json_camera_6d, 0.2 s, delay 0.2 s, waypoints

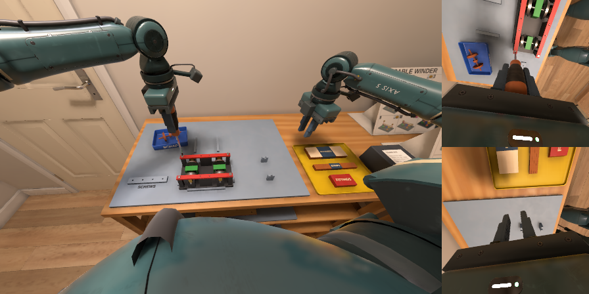R 297 -57 520, 1 69 73, 23 71 -67, 23. L -141 -66 434, 0 69 73, 1 73 -69, 29. Base. Head -18 47. Camera 498, 0 -68 -73
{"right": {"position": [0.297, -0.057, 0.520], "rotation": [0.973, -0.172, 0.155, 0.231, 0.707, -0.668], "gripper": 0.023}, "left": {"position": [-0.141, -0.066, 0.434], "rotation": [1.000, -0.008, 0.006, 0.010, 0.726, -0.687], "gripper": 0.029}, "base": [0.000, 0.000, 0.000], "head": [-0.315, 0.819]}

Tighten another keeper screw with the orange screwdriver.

{"right": {"position": [0.296, -0.057, 0.520], "rotation": [0.973, -0.169, 0.155, 0.229, 0.708, -0.668], "gripper": 0.023}, "left": {"position": [-0.141, -0.066, 0.434], "rotation": [0.598, -0.582, 0.552, 0.802, 0.435, -0.410], "gripper": 0.000}, "base": [-0.001, 0.000, 0.000], "head": [-0.314, 0.819]}
